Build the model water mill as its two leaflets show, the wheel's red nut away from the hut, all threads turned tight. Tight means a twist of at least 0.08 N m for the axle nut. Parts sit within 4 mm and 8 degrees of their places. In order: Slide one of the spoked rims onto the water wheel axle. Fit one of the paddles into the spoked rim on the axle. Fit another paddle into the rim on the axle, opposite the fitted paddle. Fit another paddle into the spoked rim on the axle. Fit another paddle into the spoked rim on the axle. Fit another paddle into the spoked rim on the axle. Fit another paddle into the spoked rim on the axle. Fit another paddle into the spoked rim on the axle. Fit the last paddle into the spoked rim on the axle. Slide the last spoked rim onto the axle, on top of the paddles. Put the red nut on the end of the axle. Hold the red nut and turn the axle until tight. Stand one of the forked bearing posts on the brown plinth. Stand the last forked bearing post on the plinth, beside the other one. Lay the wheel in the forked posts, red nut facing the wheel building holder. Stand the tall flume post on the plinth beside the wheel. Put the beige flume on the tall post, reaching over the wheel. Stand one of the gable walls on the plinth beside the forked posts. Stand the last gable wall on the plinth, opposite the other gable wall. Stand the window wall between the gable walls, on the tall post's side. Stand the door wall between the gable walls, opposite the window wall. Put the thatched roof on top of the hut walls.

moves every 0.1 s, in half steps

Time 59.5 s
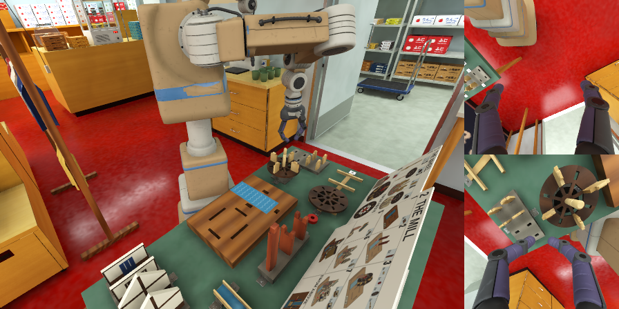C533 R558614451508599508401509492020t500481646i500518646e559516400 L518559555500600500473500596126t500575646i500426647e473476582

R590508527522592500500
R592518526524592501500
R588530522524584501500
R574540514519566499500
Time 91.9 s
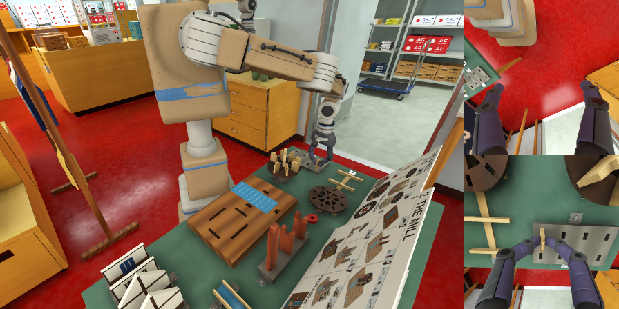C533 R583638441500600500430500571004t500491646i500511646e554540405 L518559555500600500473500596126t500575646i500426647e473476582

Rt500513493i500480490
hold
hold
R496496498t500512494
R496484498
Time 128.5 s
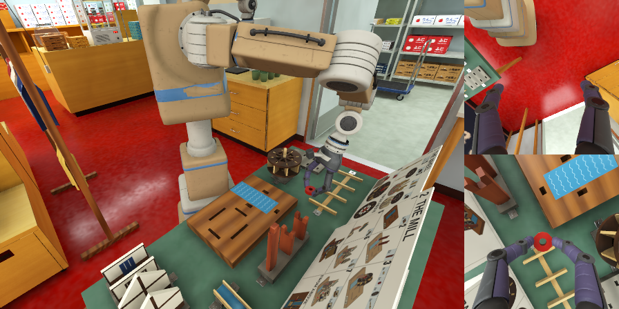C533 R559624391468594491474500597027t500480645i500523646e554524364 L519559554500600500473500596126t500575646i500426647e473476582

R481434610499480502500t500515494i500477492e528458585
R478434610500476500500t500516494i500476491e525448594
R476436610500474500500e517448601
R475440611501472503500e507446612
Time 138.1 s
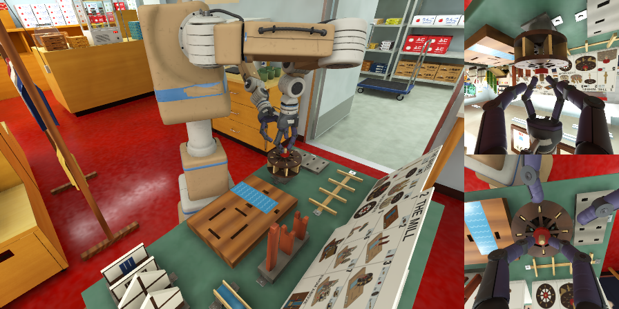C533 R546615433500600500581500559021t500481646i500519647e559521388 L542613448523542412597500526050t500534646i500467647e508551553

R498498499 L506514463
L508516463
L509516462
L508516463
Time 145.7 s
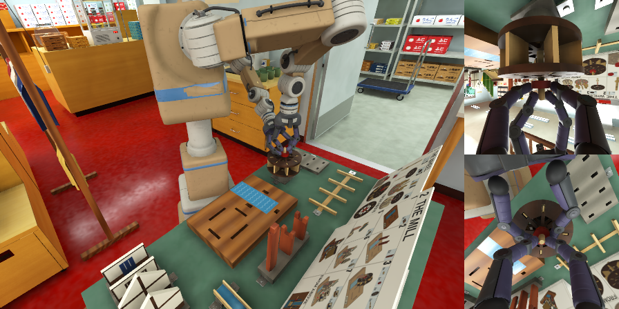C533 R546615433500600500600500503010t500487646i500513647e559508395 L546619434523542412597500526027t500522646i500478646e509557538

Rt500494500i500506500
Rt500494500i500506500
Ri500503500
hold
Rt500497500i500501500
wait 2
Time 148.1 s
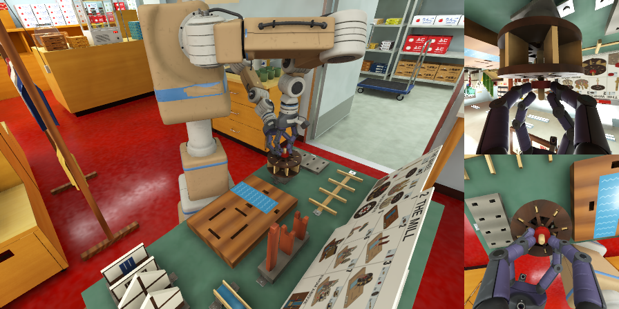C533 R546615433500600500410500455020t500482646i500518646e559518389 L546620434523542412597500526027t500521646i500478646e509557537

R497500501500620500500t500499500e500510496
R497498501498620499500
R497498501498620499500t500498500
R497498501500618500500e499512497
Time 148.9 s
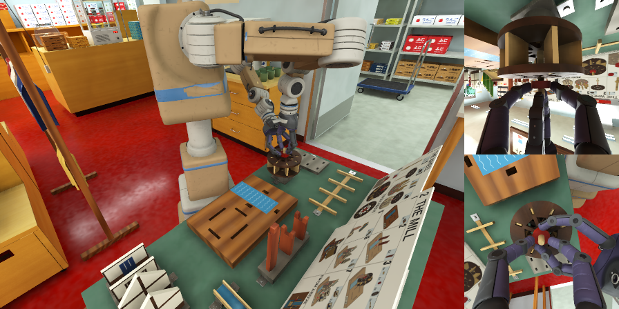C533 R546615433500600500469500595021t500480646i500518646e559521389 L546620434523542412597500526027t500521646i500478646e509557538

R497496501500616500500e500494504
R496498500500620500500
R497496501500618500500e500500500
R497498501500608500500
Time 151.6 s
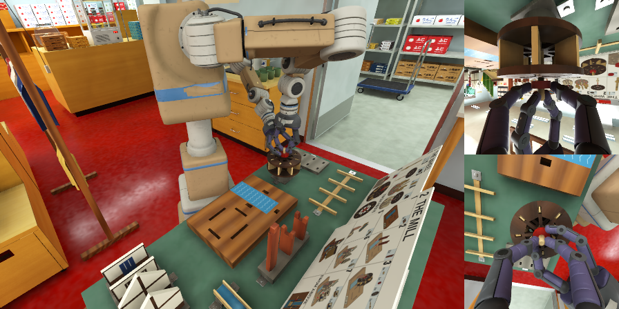C533 R546615433500600500411500546005t500489645i500511646e559516391 L546620434523542412597500526027t500521646i500478646e509557537

R497496501500378500500
R496496503500380500500
R497496501501378498500e498482512
R497496501501380498500 Lt500493498i500513496
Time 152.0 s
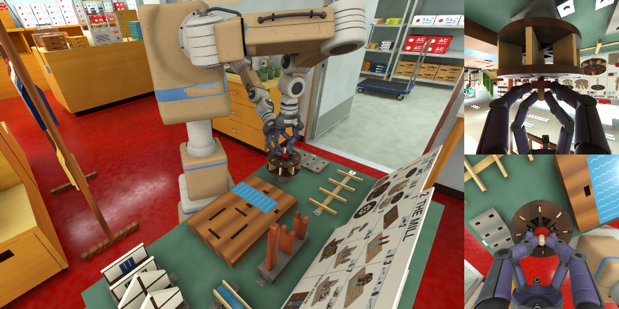C533 R546615433500600500408500462005t500489645i500511646e559513393 L546620434523542412597500526027t500521646i500478646e509557538

R497496501500380500500
R497496501500378500500
R497496501500382500500
R497496501500382500500e500502500
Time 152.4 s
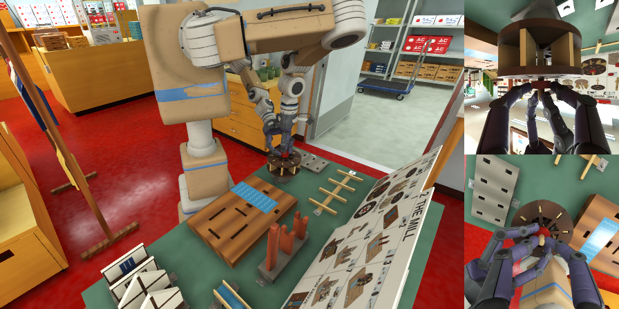C533 R546615433500600500470500405005t500489645i500511646e559510394 L546620434523542412597500526027t500521646i500478646e509557538

R497498501500380500500
R497498501500380500500
R497496501500380500500e500502500
R497496501500380500500
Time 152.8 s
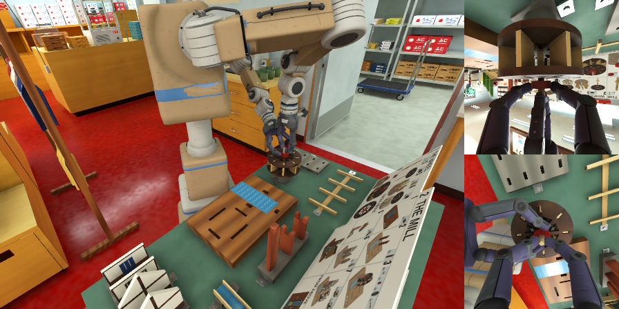C533 R546615433500600500553500415005t500489645i500511646e559510394 L546620434523542412597500526027t500522646i500478646e509557537

R497496501500380500500
R497496501500380500500
R497498501500394500500
R497496501500412500500
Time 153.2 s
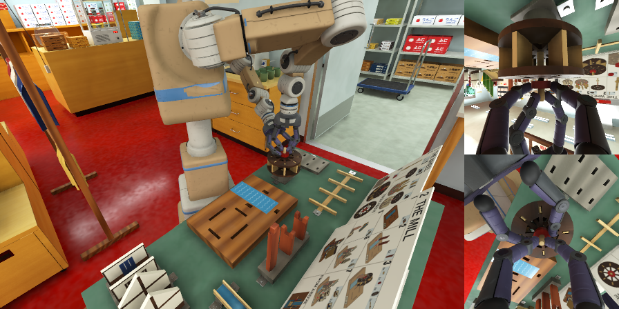C533 R546615433500600500599500483005t500489645i500511646e559508396 L546620434523542412597500526027t500522646i500478646e509557538

R497496501500442500500t500508497i500488495
R497498501500474500500t500501500i500499500
Rt500498500i500502500
R497498501500500500500t500496500i500504500
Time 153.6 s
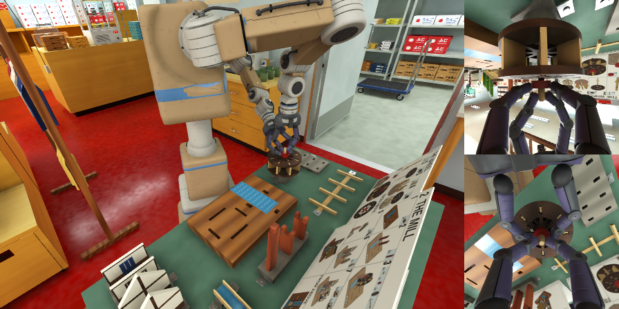C533 R546615433500600500600500509009t500487646i500513646e559508396 L546620434523542412597500526027t500522646i500478646e509557537

Rt500494500i500505500
Rt500495500i500505500
hold
Rt500498500
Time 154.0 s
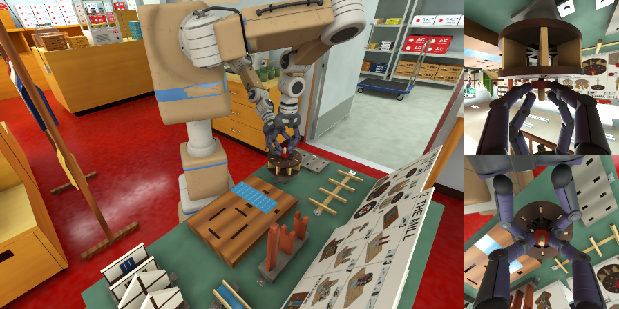C533 R546615433500600500600500509020t500481646i500518646e559508396 L546620434523542412597500526027t500522646i500478646e509557537

hold
Rt500498501
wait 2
R498496499500526500500 L497498501
R498496499500556500500 L497500501
R496498500500586500500e502510492
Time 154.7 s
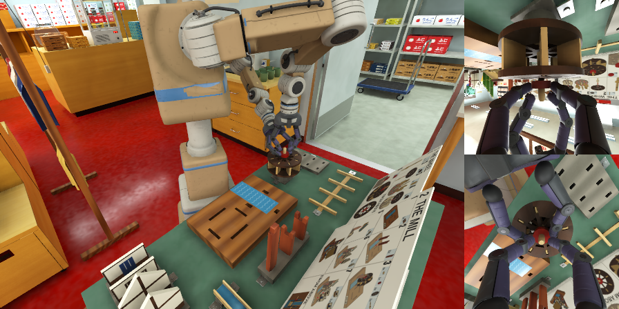C533 R546615433500600500598500482022t500480646i500518646e559508395 L546620434523542412597500526027t500522646i500478646e509558537

R497500501501608498500
R497498501501616498500t500501499
R497498501500620500500
R497498501500620500500e501512494
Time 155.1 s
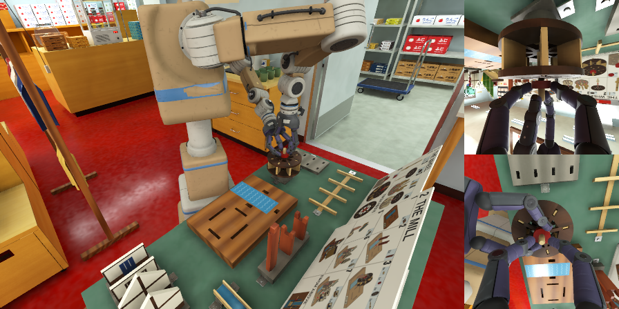C533 R546615433500600500552500415021t500481646i500518646e559512393 L546620434523542412597500526027t500522646i500478646e509558537

R497498501500620500500
R497498501500620500500
R497498501500622500500
R497498501498620499500
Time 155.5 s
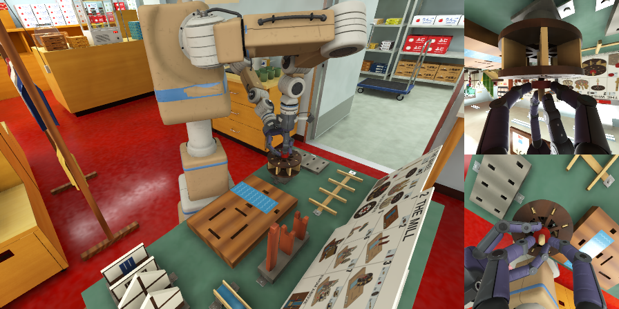C533 R546615433500600500469500405021t500481646i500518646e559515391 L546620434523542412597500526027t500522646i500478646e509558537

R497498501498622499500e502510496
R497498501500620500500
R497498501500622500500
R497498501500620500500t500499501
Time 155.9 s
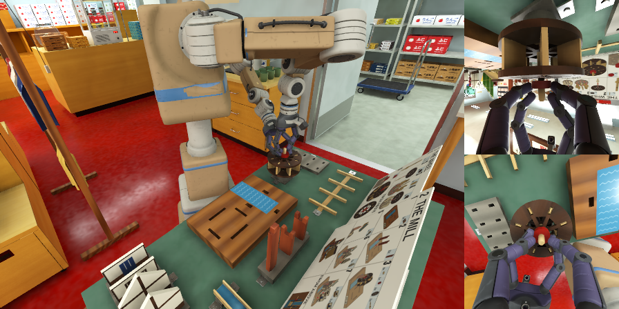C533 R546615433500600500407500462020t500482645i500518646e559518390 L546620434523542412597500526027t500522646i500478646e509558537

R497498501500618500500
R497498501500620500500e499512497
R497498501500620500500
R497498501500620500500
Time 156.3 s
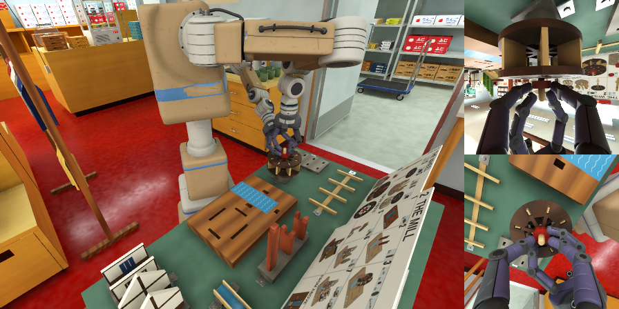C533 R546615433500600500411500546021t500481646i500518646e559520389 L546620434523542412597500526027t500522646i500478646e509558537

R497498501500618500500e499508502
R497498501500620500500e500494509
R497498501500622500500
R497496501500620500500e500504496
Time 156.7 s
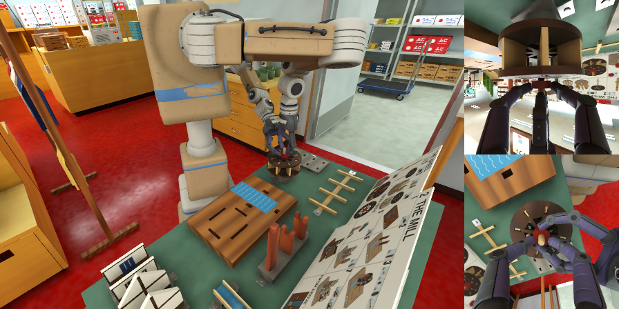C533 R546615433500600500478500598021t500481646i500518646e559521389 L546620434523542412597500526027t500522646i500478646e509558537

R497498501500620500500e500502500
R497498501500620500500e501492503
R497498501500618500500
R497496501500598500500
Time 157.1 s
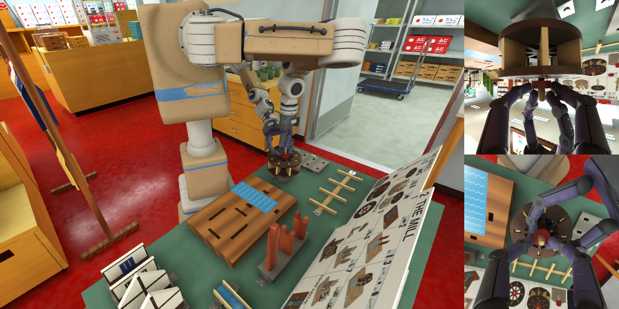C533 R546615433500600500558500581021t500481646i500518646e559521389 L546620434523542412597500526027t500522646i500478646e509558537

R497498501500576500500t500506500i500496501
R497498501500540500500
R497498501500516500500t500506500i500495500
Rt500506500i500494500
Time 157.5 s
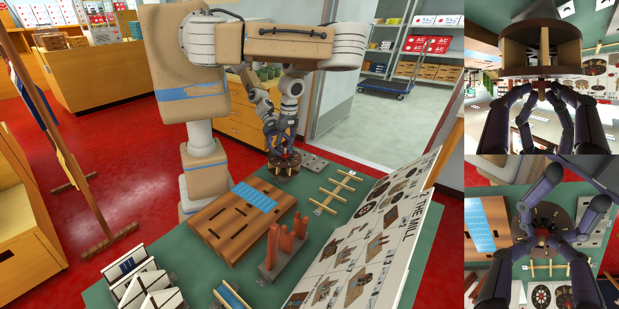C533 R546615433500600500577500564011t500487646i500514647e559523388 L546620434523542412597500526027t500522646i500478646e509558537

Rt500506500i500494500
Rt500502499i500498499
Rt500507496i500489495
Rt500514493i500480490
R497498501500496500500t500518491i500475487e501492503
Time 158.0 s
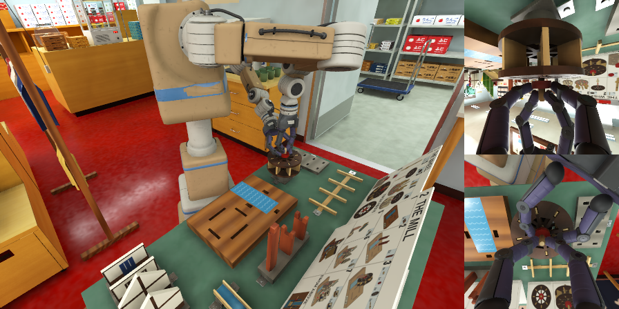C533 R546616433500600500577500564006t500489646i500512646e559523388 L546620434523542412597500526027t500522646i500479646e509558537

R497496501500474500500
R497496501500446500500i500475487
R497496501500414500500
R497496501500392500500
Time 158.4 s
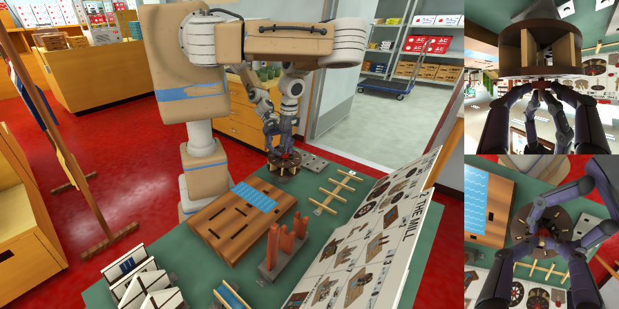C533 R546616433500600500540500592005t500490646i500512646e559521389 L546620434523542412597500526027t500522646i500479646e509558537

R497496501500384500500e501482507
R497496501500380500500
R496496503500380500500
R497496501500380500500
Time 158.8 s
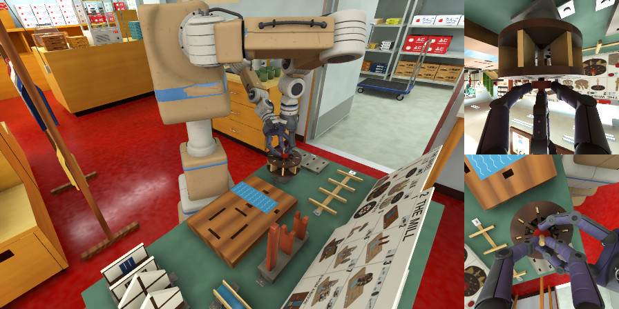C533 R546615433500600500456500590005t500489646i500511646e559518390 L546620434523542412597500526027t500522646i500479646e509558537

R497496501500380500500e501484507
R497496501500380500500
R497496501500380500500
R497496501500380500500e500482509
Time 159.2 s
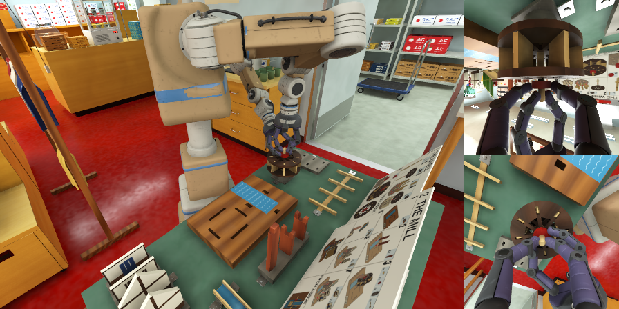C533 R546615433500600500403500524005t500489646i500511646e559515391 L546620434523542412597500526027t500522646i500478646e509558538

R497496501501378498500
R497496501501382498500
R496498500500380500500
R497496501500382500500e497482514
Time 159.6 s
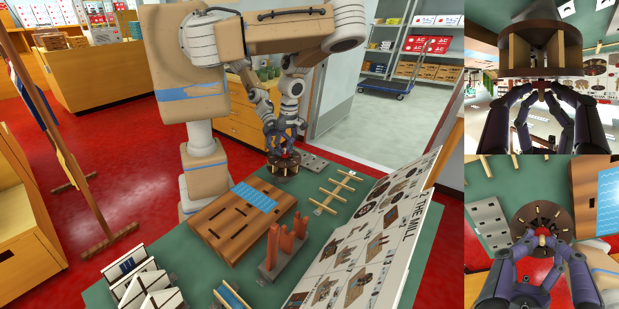C533 R546615433500600500419500442005t500489646i500511646e559512393 L546620434523542412597500526027t500522646i500478646e509558537

R497496501500380500500e499488506
R497496501500380500500e499504502
R496496500500380500500
R498496499500378500500
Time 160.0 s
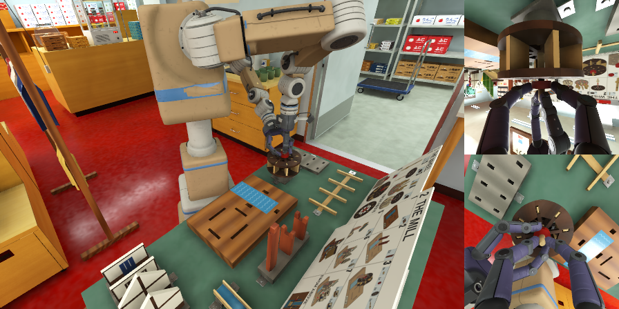C533 R546615433500600500492500400005t500489646i500511646e559511394 L546620434523542412597500526027t500522646i500478646e509558537

R497496501500378500500e500502500
R497496501500380500500
R497496501501380498500
R497496501501380498500e500500500
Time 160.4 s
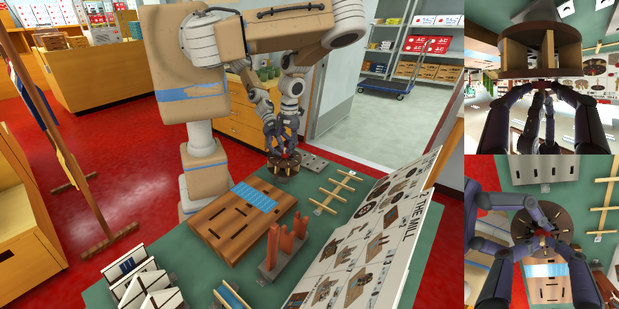C533 R546615433500600500570500429005t500489646i500511646e559510395 L546620434523542412597500526027t500522646i500479646e509558537

R497498501500378500500
R497498501500382500500
R498496499500400500500
R497496501500424500500t500513494i500481491
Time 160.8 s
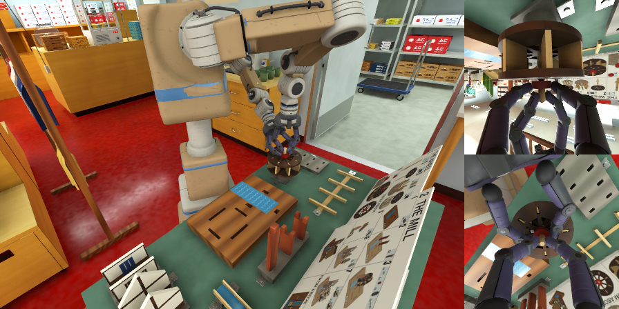C533 R546615433500600500600500497005t500489646i500511646e559509395 L546620434523542412597500526027t500522646i500479646e509558537

R497496501500458500500t500504498i500493497
Rt500499500i500501500
Rt500497500i500503500
Rt500496500i500505500
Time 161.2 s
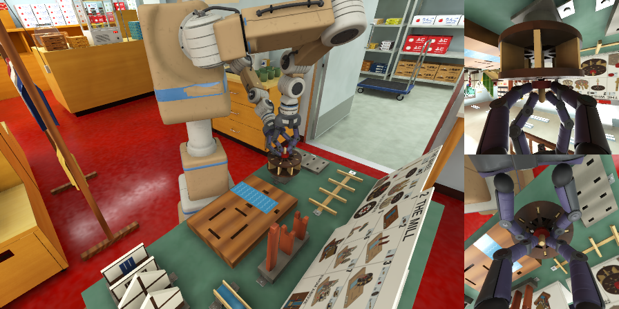C533 R546615433500600500599500510011t500486646i500514647e559508396 L546620434523542412597500526027t500522646i500479646e509558537

Rt500493500i500506500
Rt500495500i500504500
hold
hold
hold
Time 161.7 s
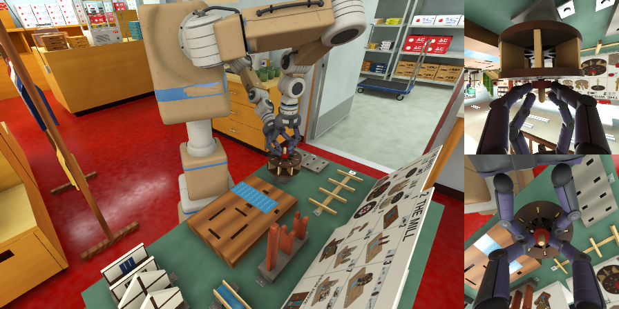C533 R546615433500600500600500510021t500481646i500518647e559508395 L546620434523542412597500526027t500522646i500479646e509558537

R497498501500526500500 L499498502
R497498501500556500500 L499500502
R497498501500588500500
R497498501500608500500
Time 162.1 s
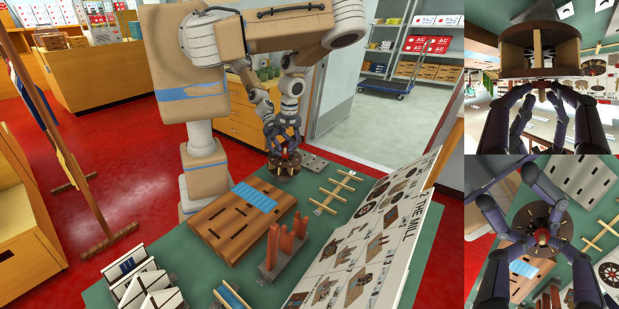C533 R546615433500600500593500464021t500481646i500518647e559510394 L546621434523542412597500526027t500522646i500479646e509558537

R497498501500618500500
R497498501498620499500
R497498501498620499500
R497498501500622500500
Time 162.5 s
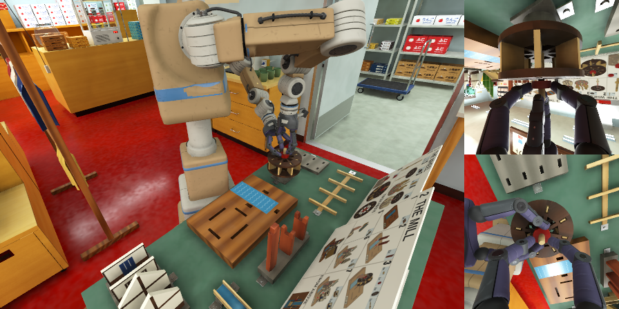C533 R546615433500600500533500406021t500481646i500518647e559514392 L546621434523542412597500526027t500522646i500479646e509558537

R497498501500620500500e502514492
R497498501500620500500
R497498501500618500500
R497498501498620499500
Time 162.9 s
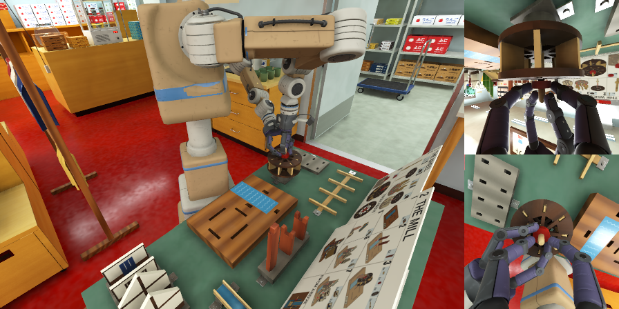C533 R546615433499600500449500414021t500481646i500518647e559517390 L546621434523542412597500526027t500522646i500479646e508558537

R497496501498620499500e500510500
R497496501500620500500
R497498501500620500500
R497498501500618500500 L497496501
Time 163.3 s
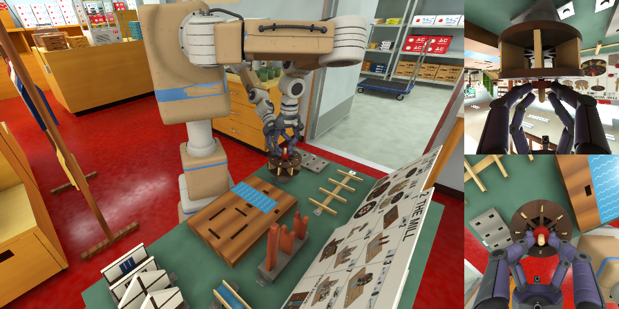C533 R546615433500600500401500483021t500481646i500518647e559520389 L546621434523542412597500526027t500522646i500479646e509558537

R497498501498620499500e500512496
R497498501498620499500
R497498501500622500500e500496504
R497498501500620500500e501492503
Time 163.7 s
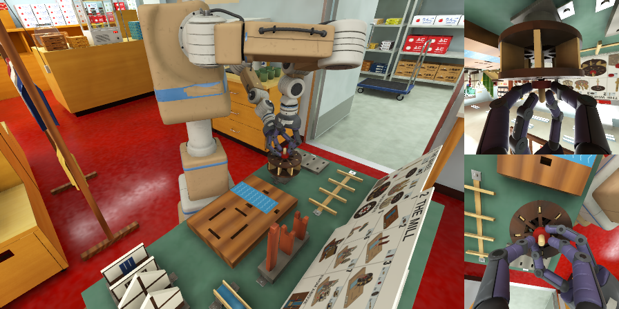C533 R546615433500600500423500564021t500481646i500518647e559522388 L546621434523542412597500526027t500522646i500479646e509558537

R497496501500620500500
R497498501500620500500e499506502 Lt500491497i500511496
R497498501500620500500e501492503
R497498501500620500500
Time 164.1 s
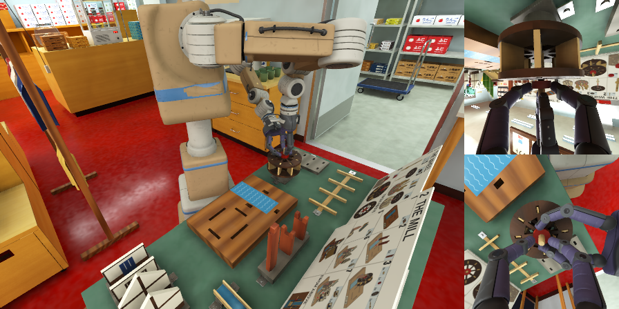C533 R546616433500600500500500600021t500481646i500518647e559521389 L546621434523542412597500526027t500522646i500478646e509558537

R497498501500622500500
R497498501500616500500e499510497
R497496501500598500500
R497496501500576500500t500505500i500495500e500498500
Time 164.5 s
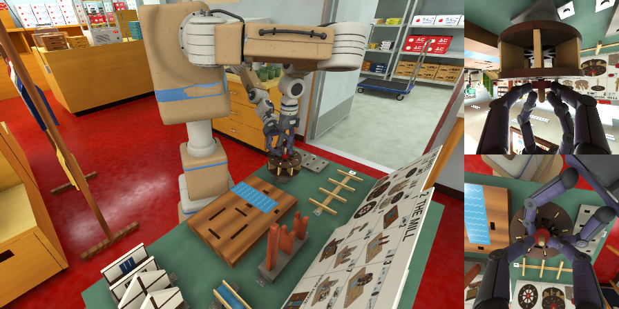C533 R546616433500600500570500572021t500481646i500518647e559523388 L546621434523542412597500526027t500522646i500478646e509558537

R497498501500542500500
Rt500505500i500495500
Rt500505500i500495500
Rt500505500i500495500
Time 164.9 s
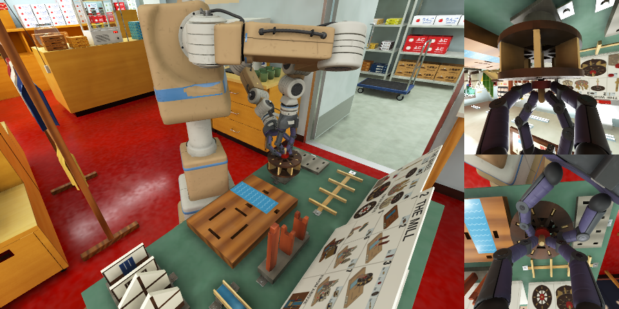C533 R546616433500600500578500563009t500487646i500513647e559523388 L546621434523542412597500526027t500522646i500478646e509558537

Rt500501499i500498499
Rt500506497i500489495
Rt500513493i500480490
R497496501501496498500t500517491i500476487
R497496501501474498500t500516492i500477488
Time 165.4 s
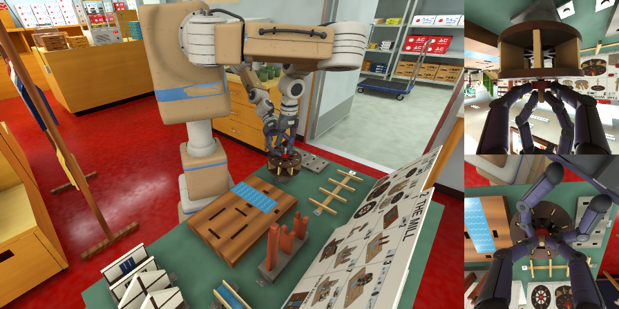C533 R546616433500600500576500565006t500489645i500511646e559523388 L546621434523542412597500526027t500522646i500478646e509558537

R497496501500446500500
R497496501498414499500i500477488e502482510
R497496501498392499500
R497496501500380500500
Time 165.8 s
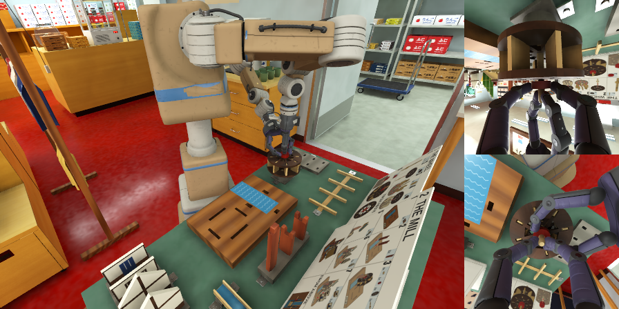C533 R546616433500600500521500598006t500489645i500511646e559520389 L546621434523542412597500526027t500522646i500478646e509558537

R497496501500380500500
R497496501500378500500
R497496501498378499500e499482511
R497496501500380500500
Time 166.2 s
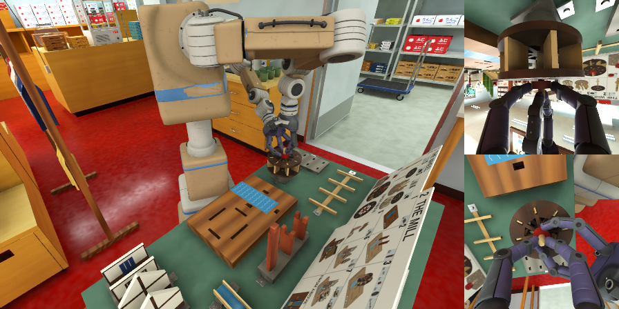C533 R546616433500600500439500579006t500489645i500511646e559518390 L546621434523542412597500526027t500522646i500478646e509558537

R497496501500380500500
R497496501500378500500e500482509
R496496500498378499500
R497496501500380500500
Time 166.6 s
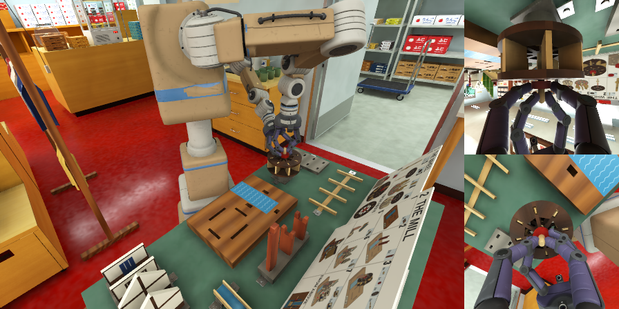C533 R546616433500600500400500505006t500489645i500511646e559514392 L546621434523542412597500526027t500522646i500478646e509558537

R497496501500380500500
R497496501500378500500e499480511
R497496501501378498500
R497496501501382498500
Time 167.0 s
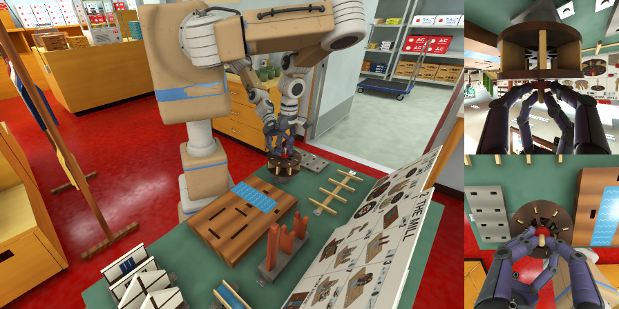C533 R546616433500600500432500427006t500489645i500511646e559511394 L546621434523542412597500526027t500522646i500478646e509558537

R497496501500380500500e500502500
R497496501500380500500
R498496499500378500500
R498496499500378500500e500508496
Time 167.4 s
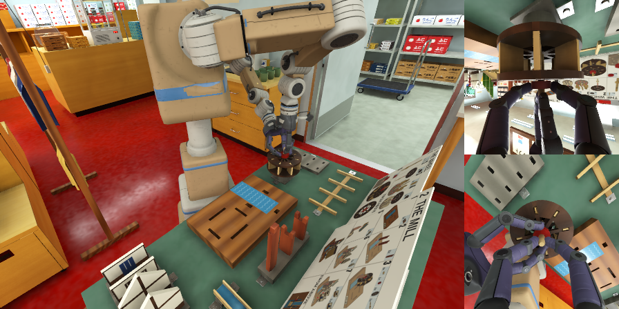C533 R546616433500600500513500401006t500489645i500511646e559510395 L546621434523542412597500526027t500522646i500478646e508558537

R497496501500380500500
R497496501500380500500
R497496501501380498500e500500500
R497496501500378500500
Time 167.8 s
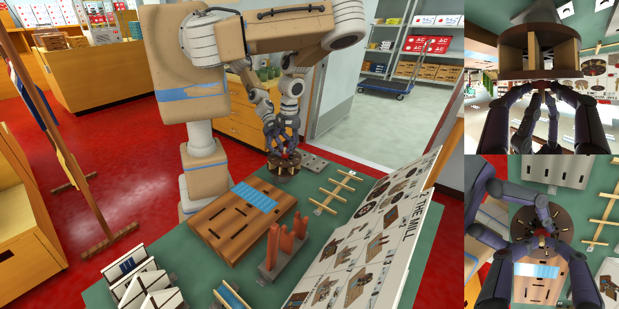C533 R546616433500600500584500445006t500489645i500511646e559511394 L546621434523542412597500526027t500522646i500478646e509558537

R497496501500382500500
R497496501500402500500
R497496501500424500500t500512495i500482492
R497496501500458500500t500504499i500494498
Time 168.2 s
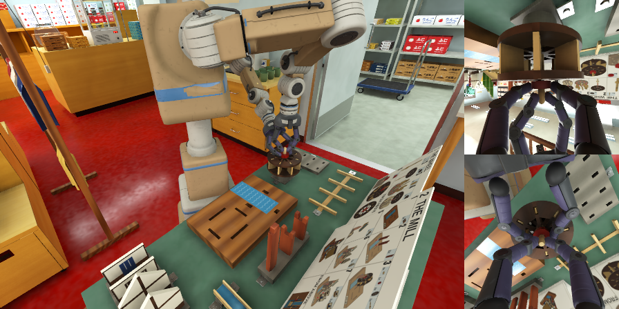C533 R546615433500600500600500507006t500488645i500511646e559509395 L546621434523542412597500526027t500522646i500478646e509558537

Rt500499500i500501500
Rt500497500i500503500
Rt500496499i500504499
Ri500503500
